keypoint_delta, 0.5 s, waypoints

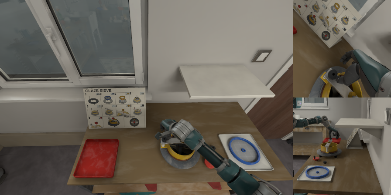R 106 669 371, 0 100 0, -28 0 96, 49, tips 13 14 125, 23 77 125, 6 77 125, -10 40 66, -22 39 59. Base. Camera 821, 0 71 71, 100 0 0

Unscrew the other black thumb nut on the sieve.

R466500497499500504501500495t503504499i500500500r500500500l500500500 B500500501
